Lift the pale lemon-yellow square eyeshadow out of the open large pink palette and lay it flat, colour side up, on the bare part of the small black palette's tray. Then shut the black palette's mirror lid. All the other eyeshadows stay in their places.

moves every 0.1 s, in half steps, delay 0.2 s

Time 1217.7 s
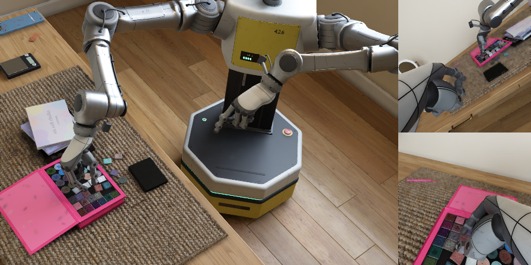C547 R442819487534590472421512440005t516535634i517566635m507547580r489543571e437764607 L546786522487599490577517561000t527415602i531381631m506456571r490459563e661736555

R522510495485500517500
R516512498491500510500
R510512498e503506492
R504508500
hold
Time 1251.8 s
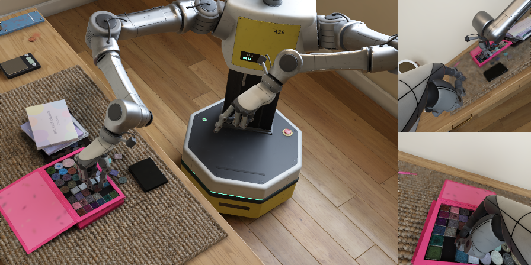C547 R446824491511596475407501463000t517541634i517560635m507547580r489544572e441768601 L545786522487599490577517561000t527415602i531381631m506456571r490459563e661736555

Rt500501499i500498499m499500500r500500499
Rm500500498r500500498
hold
Rm500500498r500500498
Rt500502500m500500498
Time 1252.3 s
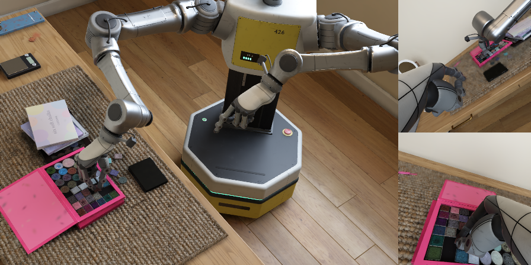C547 R446824491511596475407501463000t517540634i517560635m507547579r489544570e441768601 L546786522487599490577517561000t527415602i531381631m506456571r490459563e661736555

R501496502
hold
hold
R503496503
hold
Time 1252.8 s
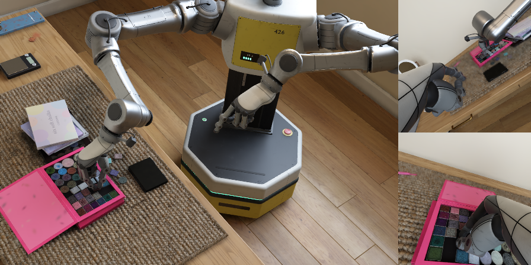C547 R446824491511596475407501464000t517542634i518558635m507547577r489544569e441768601 L546786522487599490577517561000t527415602i531381631m506456571r490459563e661736555

Rt500502500i500500501m500500503r500500503
Rt500503500i500498501
Rt499495500i499506500
R501494502t499490500i499509499
R501492502t498488500i499513500
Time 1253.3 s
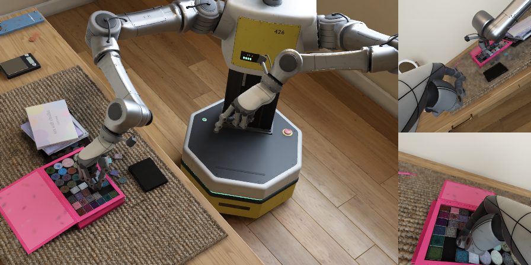C547 R446823491511596475407501463000t517543634i518558636m507547580r489544571e441767601 L545786522487599490577517561000t527415602i531381631m506456571r490459563e661736555

R503490501t498489500i499512500
R503490501
R503488501
R501488502
R501490502
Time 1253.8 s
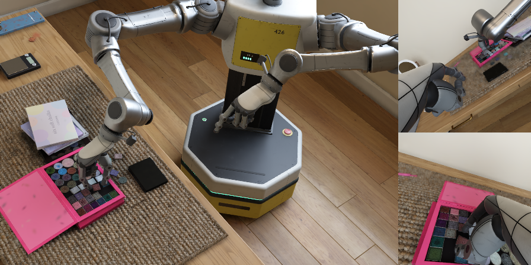C547 R446822491511596475407501463016t515528634i516573635m507547580r489544572e441767601 L546786522487599490577517561000t527415602i531381631m506456571r490459563e661736555

R501492502
R503494501
hold
hold
hold
R501500502t501504500i500498500
